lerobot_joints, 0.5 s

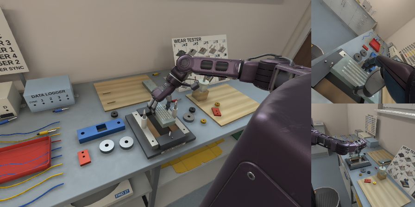R joints 70 44 -83 85 109 -61 -61, 500 -110 103, 0 0 -100, -3 100 0, 48, tips 13 9 105, 20 69 105, 5 69 105, -8 34 50, -18 33 45. Torso joints 712. Base. Camera 82 148 514, 69 -39 -61, -44 -90 7
{"j1.pos": 70.4, "j2.pos": 43.5, "j3.pos": -83.0, "j4.pos": 84.6, "j5.pos": 108.6, "j6.pos": -60.6, "j7.pos": -61.2, "grip.pos": 59, "thumb_x.pos": 12.9, "thumb_y.pos": 9.0, "thumb_z.pos": 104.7, "index_x.pos": 19.8, "index_y.pos": 69.2, "index_z.pos": 105.3, "middle_x.pos": 5.5, "middle_y.pos": 69.2, "middle_z.pos": 105.2, "ring_x.pos": -8.0, "ring_y.pos": 33.5, "ring_z.pos": 49.9, "little_x.pos": -17.7, "little_y.pos": 33.4, "little_z.pos": 45.0, "t1.pos": 711.6, "forward.pos": 0.0, "left.pos": 0.0, "turn_left.pos": 0.0}

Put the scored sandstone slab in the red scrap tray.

{"j1.pos": 77.3, "j2.pos": 45.6, "j3.pos": -84.3, "j4.pos": 92.2, "j5.pos": 105.4, "j6.pos": -57.9, "j7.pos": -43.7, "grip.pos": 41, "thumb_x.pos": 16.5, "thumb_y.pos": 49.6, "thumb_z.pos": 91.5, "index_x.pos": 17.9, "index_y.pos": 47.4, "index_z.pos": 100.9, "middle_x.pos": 4.3, "middle_y.pos": 47.5, "middle_z.pos": 98.1, "ring_x.pos": -8.0, "ring_y.pos": 34.0, "ring_z.pos": 48.2, "little_x.pos": -17.8, "little_y.pos": 34.3, "little_z.pos": 43.1, "t1.pos": 713.1, "forward.pos": 0.0, "left.pos": 0.0, "turn_left.pos": 0.0}
